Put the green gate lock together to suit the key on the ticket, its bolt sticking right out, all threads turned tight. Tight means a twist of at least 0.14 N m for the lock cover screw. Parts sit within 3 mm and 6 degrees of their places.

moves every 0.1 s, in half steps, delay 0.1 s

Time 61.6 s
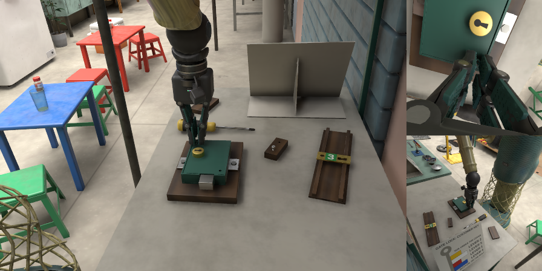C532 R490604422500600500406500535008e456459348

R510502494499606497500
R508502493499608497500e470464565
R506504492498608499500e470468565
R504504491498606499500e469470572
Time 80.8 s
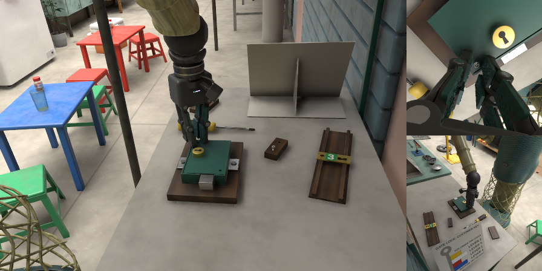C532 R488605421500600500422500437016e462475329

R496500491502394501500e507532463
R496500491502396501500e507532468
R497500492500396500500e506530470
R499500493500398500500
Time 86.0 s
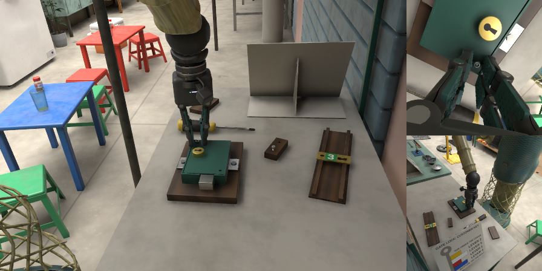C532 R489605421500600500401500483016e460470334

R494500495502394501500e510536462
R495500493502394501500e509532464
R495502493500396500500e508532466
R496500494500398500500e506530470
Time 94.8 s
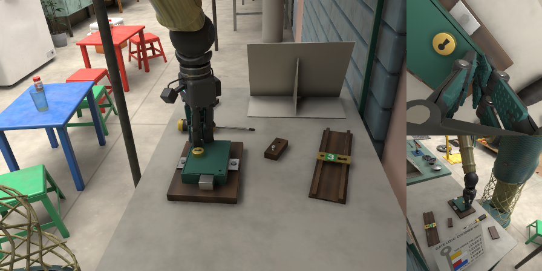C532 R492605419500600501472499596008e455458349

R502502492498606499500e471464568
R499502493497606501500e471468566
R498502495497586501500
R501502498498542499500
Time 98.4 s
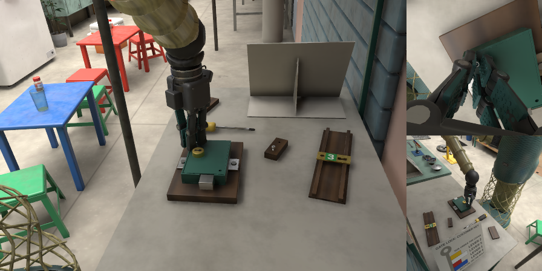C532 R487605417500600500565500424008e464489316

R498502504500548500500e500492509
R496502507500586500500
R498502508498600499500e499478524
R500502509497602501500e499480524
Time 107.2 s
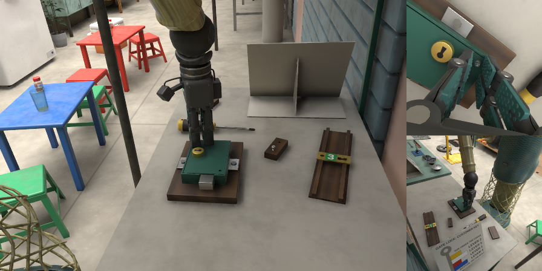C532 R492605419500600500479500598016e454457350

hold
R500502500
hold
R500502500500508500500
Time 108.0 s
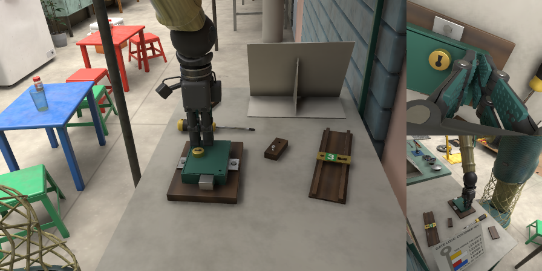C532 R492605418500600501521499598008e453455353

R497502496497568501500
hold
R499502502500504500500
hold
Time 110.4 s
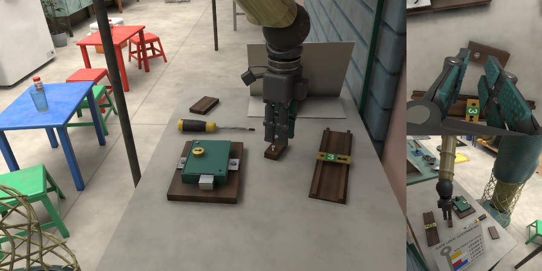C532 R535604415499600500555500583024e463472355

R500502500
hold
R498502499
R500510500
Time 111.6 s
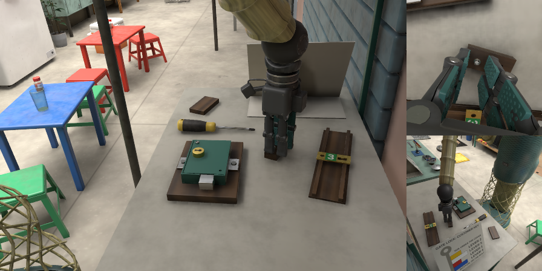C532 R535610415500600500555500583021e465476356

R500500500
hold
hold
hold
R500486500
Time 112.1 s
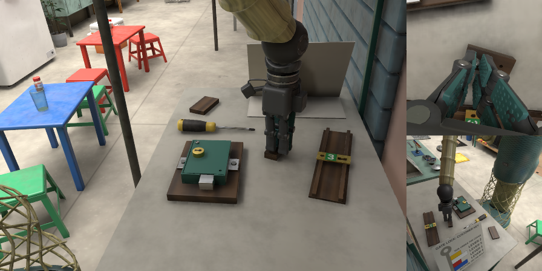C532 R535611415500600500555500583008e465476356

R498470495500498500500
R492456471500490500500
R484450447500478500500
R477452439500452500500e481470417
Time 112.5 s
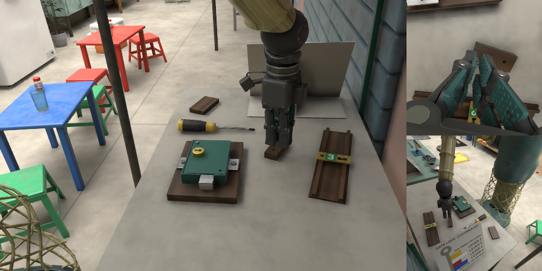C532 R533602409500600500548500588008e461469349

R473462446500428500500
R475478465499416502500
R478490482499414502500e499514439
R476498490499414502500e502522443
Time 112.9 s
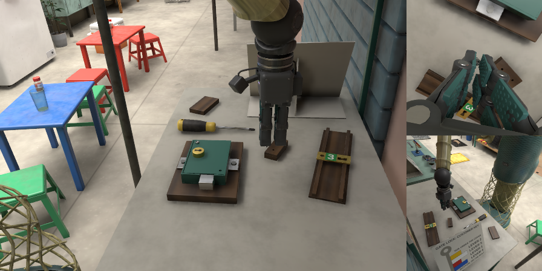C532 R528597401500600500497500600008e459467336

R476498490502414501500
R479498489502412501500
R478500491500414500500e501522453
R478500491500414500500e500524455
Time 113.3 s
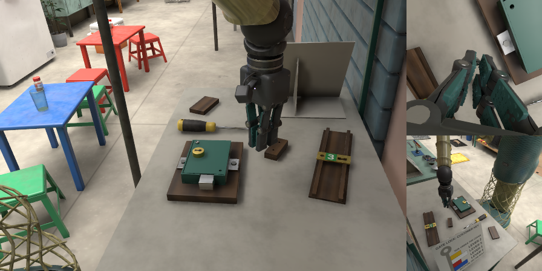C532 R523596399500600500436500577008e459471324

R478500491502414501500e499522457
R478498491502414501500e498522459
R478500491500414500500e499522462
R478500491500412500500e498522463
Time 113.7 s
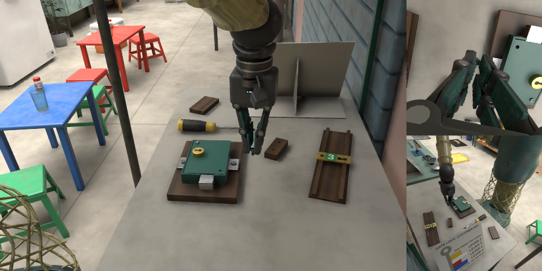C532 R518596397500600500402500521008e458476315

R478498491502414501500e495520464
R478498491502414501500e496522467
R478498491500414500500e496522467
R478500491500414500500e495520469
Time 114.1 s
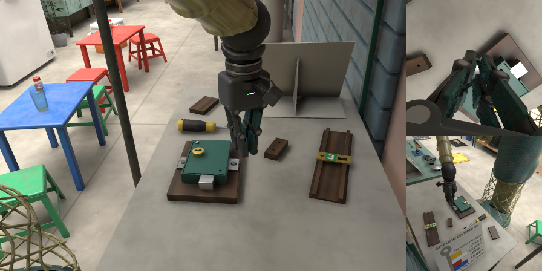C532 R512596395500600500414500449008e457482305

R478500491500414500500e495518470
R476498490500412500500e495518470
R477498493502412501500e495520470
R478500491501414503500e495518475
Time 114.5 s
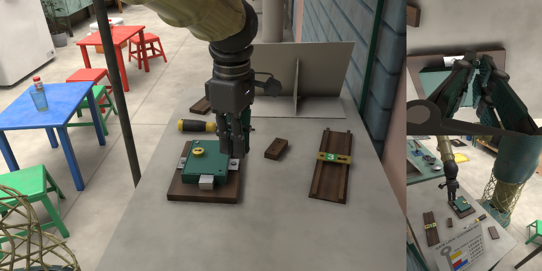C532 R508596393500600500457500410008e456485300

R478500491500414500500e494514477
R477498493500414500500e493514474
R478498491500414500500e493516474
R478498491502414501500e494518477
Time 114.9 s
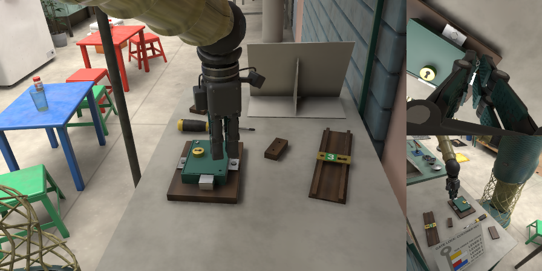C532 R503595391500600500522500402008e454488294

R479502492501418503500e495514479
R483510494500432500500e496514485
R487516496500452500500e500514491
R492522498500474500500e504514497
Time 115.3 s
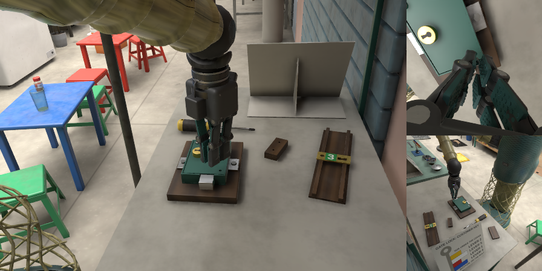C532 R498597389500600500573500431008e453492289

R498524499500490500500
R500518500
hold
hold
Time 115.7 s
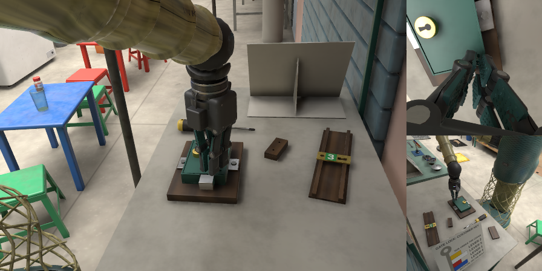C532 R498601389500600500576500435008e454494290

hold
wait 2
R502500501
R505504503
R505510503
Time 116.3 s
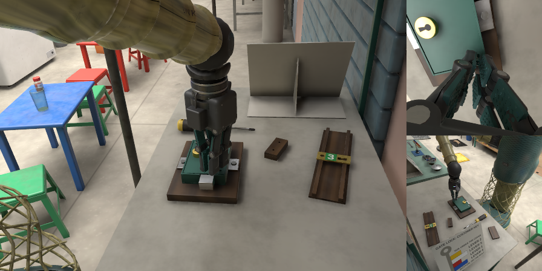C532 R499601389500600500576500435008e454494290

R502514501
R500510500
hold
hold
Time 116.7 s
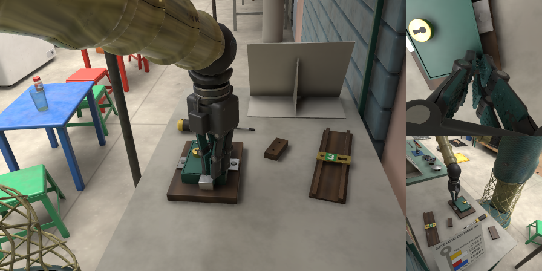C532 R499603389500600500576500435008e455495290

R500504500
R500508500
R500508500
hold
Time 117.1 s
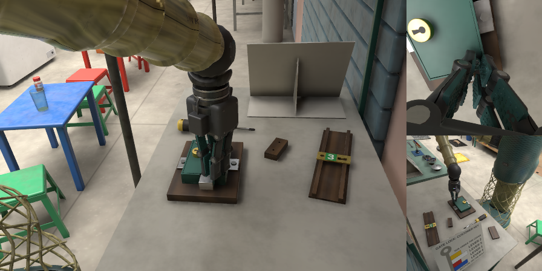C532 R499604389501600500576499435008e455495291

hold
R498502504500544500500e502498505
R496502507498586499500e504492511
R497502510498600499500e504486515
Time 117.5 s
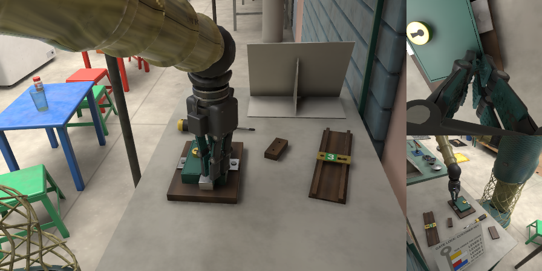C532 R499604390500600500567500425008e455495291

R499502511500600500500e503484517
R501502512500600500500e504484520
R501502512498600499500e505480522
R504504511498602499500e505482522
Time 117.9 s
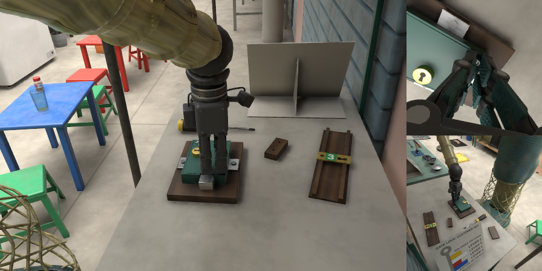C532 R498604392500600500497500400008e456492294

R505502512500606500500e505482522
R508502511500606500500e505482522
R509502509498604499500e504480524
R510502507498604499500e502480523
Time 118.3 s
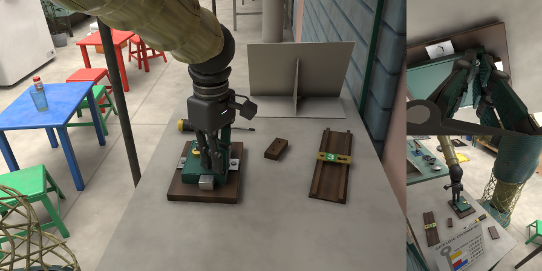C532 R499604394499600500428499431008e457487299

R513502506499606497500e501478525
R512502504499606497500e500476522
R513502502499608497500e499474524
R513502500498608499500e498472526
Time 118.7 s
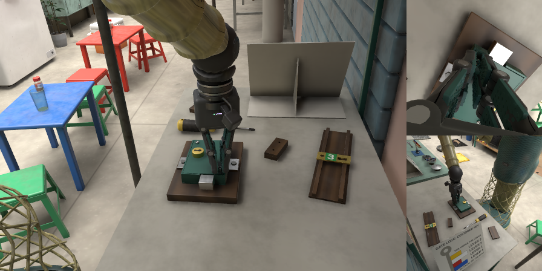C532 R501604395500600500401500514008e457481305

R513502497500608500500e496470527
R512502495499610497500e494466526
R508502493499610497500e493464528
R507502490498610499500e493462532
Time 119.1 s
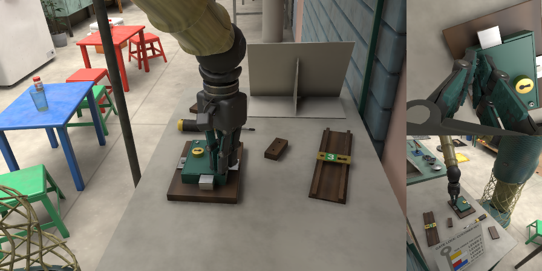C532 R503604394499600500435500576008e456476310

R504502491498610499500e491460536
R501502489498610499500e489460539
R498502490498610499500e488456546
R496502491498612499500e488454552
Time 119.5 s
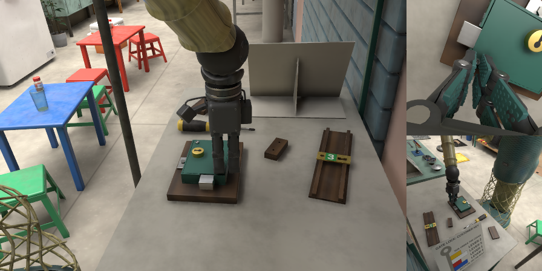C532 R504604391500600501524499597008e454465319

R495502493498604499500e487456554
R497502496498562499500e493474537
hold
hold
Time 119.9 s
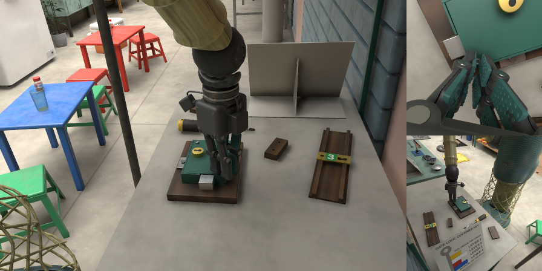C532 R503604389500600500573500568007e452459325

R503502504500492500510
R503502508500452500508
R503500513500408500500e512536459
R499500511502390501500e512546448
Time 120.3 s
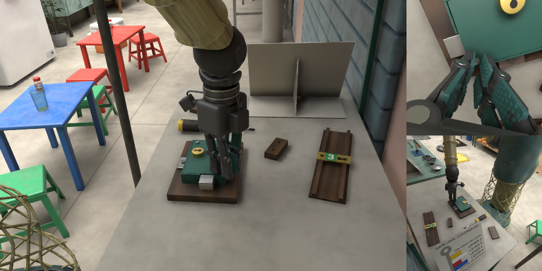C532 R503604390500600500555500583016e453463321

R500500509502388501500e512544450
R499500511503390499500e512542459
R499500511503392499500e509540464
R496500509500392500500e507538468
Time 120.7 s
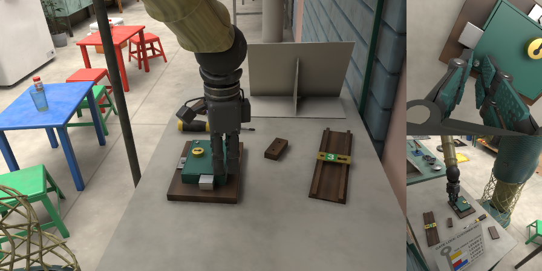C532 R503604392500600500483500599016e455471314

R492500507500390500500e508536470
R492500507500392500500e507534472
R493500505502396501500e504530475
R492500503502396501500e503528477
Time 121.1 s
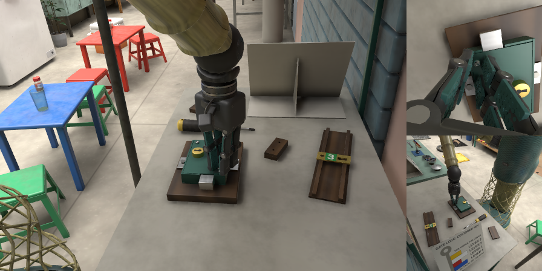C532 R502604394500600500416500554016e456479307

R491500500502396501500
R489500499502396501500e500524478
R491500500501396498500e500526478
R493500496500398500500e500524478
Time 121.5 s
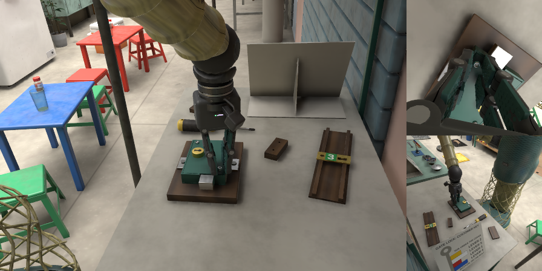C532 R500604394500600500403500477016e457484302

R494500495502396501500e499522479
R494500495502396501500e498522477
R495500493500398500500e497520479
R496500491500400500500e497522479
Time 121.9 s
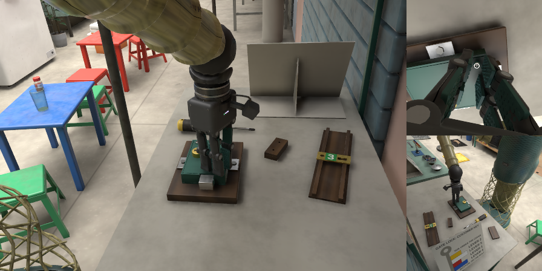C532 R499604393500600500448500415016e456489297

R499498493502400501500e496520480
R502500492502400501500
R502502492500400500500e498516486
R503500495500400500500e499522484
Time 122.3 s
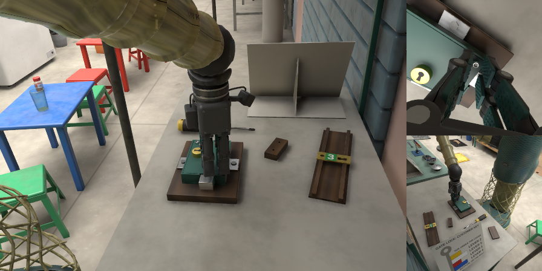C532 R499604391500600500521500402016e455493293

R504498496502408501500
R504500496502444501500
R500500500500480500484
hold
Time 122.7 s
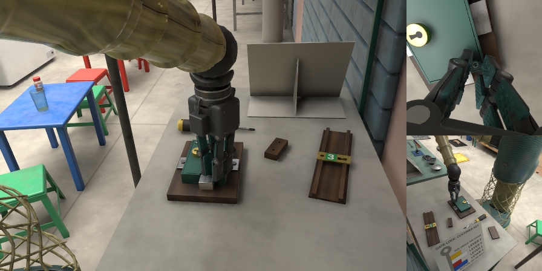C532 R500604389500600500575500434016e455496291

hold
hold
R500500500500508500500
R498500504500544500500e501496503
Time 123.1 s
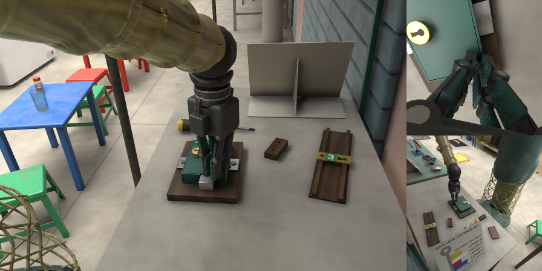C532 R499605390500600500576500435008e455496291

R497500505498582499500
R496500507498598499500e501484512
R498500508500600500500e501486512
R500500509500600500500e502484514
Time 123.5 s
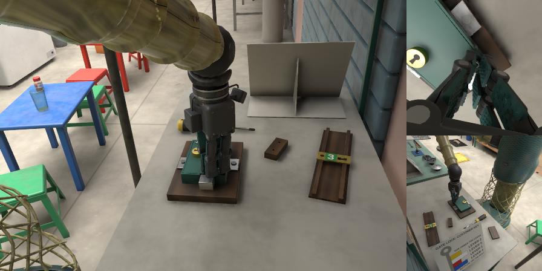C532 R499605391500600500526500403008e456493293

R502500510498602499500e503482517
R502500510498600499500e503482517
R504500509498602499500e503482517
R505500507498602499500e503480521
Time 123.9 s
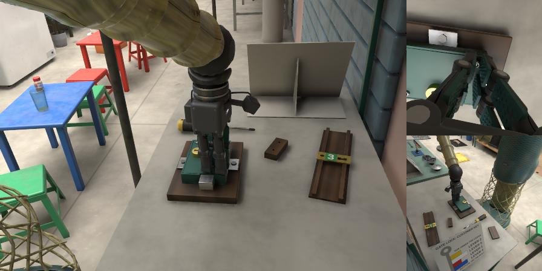C532 R499605393500600500451500413008e456490297

R507500508499604497500e501476521
R508500506499604497500e501476521
R509500504500604500500e500476522
R510500503500604500500e498474521
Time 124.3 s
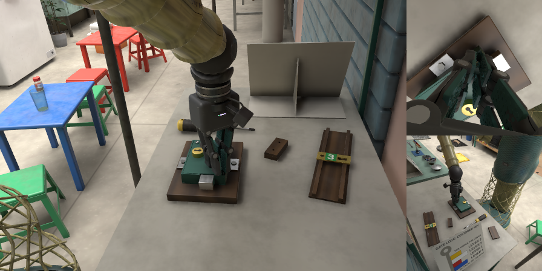C532 R500605394500600500406500465008e457486301

R511500501498606499500e498474521
R509500500498604499500e497472523
R510500498498606499500e496468525
R509500496498608499500e496468527
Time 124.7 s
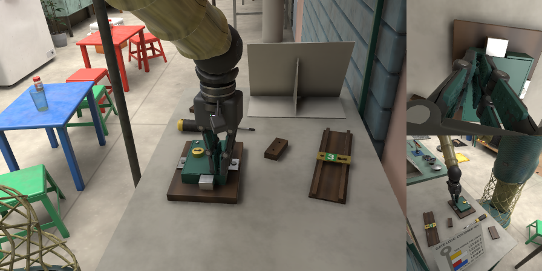C532 R502605394499600500410499543008e457480305

R507500495496608498500e495466529
R505498494496610498500e493462532
R504498493498610499500e490460533
R502498492498610499500e488458537
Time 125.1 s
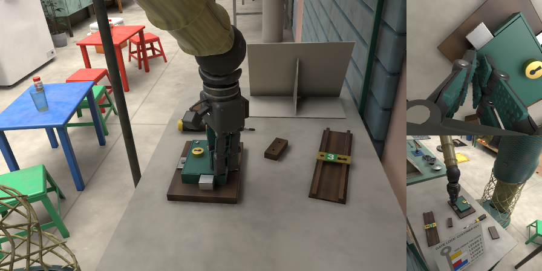C532 R503605392499600500470500595008e456473311

R500498491498610499500e488456543
R497498492498612499500e487452549
R496498494498604499500e488454552
R497498496498566499500
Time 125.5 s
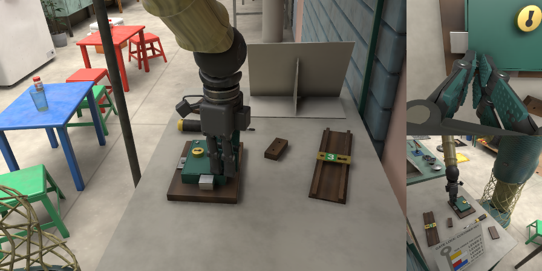C532 R503605390500600501552499586008e453464320

hold
hold
R501498503500500500500
R503498504500492500510
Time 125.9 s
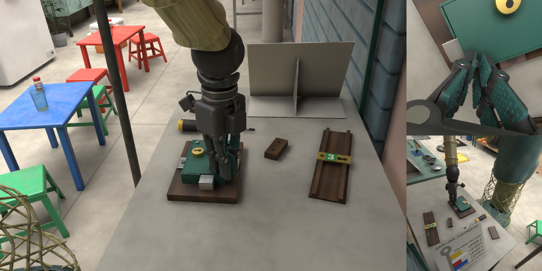C532 R502605390500600500574500567008e452460325

R504498506500450500508e508524470
R503498508500406500500
R502502505502390501500e512548448
R503500508502390501500e512548453
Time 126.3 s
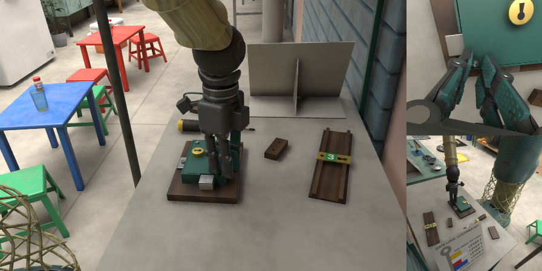C532 R503605391500600500536500593016e454467317

R499500511500390500500e512544459
R497500510500392500500e510540467
R496500509502392501500e508536470
R494500508502390501500e506536470
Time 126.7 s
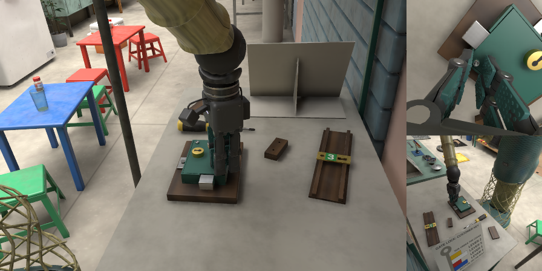C532 R503605393500600500464500593016e456474311

R493500505500392500500e504532473
R491502504500394500500e504530475
R491498504502394501500e503526477
R490500502502396501500e502524479
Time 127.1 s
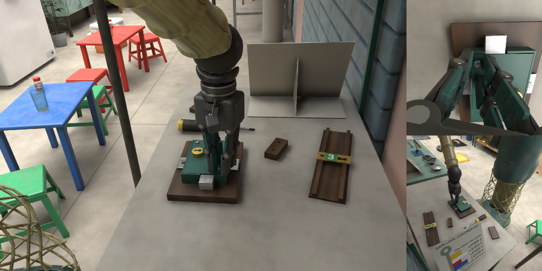C532 R502605394500600500407500537016e457481305

R491500500502396501500e500524478
R492500498502396501500e500524478
R493500496502394501500e500526478
R494500495501396498500e499524479
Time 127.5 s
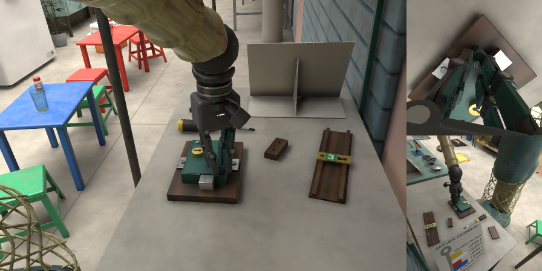C532 R500604394500600500413500450016e457488299

R492500494501398498500e496520480
R495500493500398500500e496518480
R497500492502398501500e496516480
R499500493502400501500e497516483
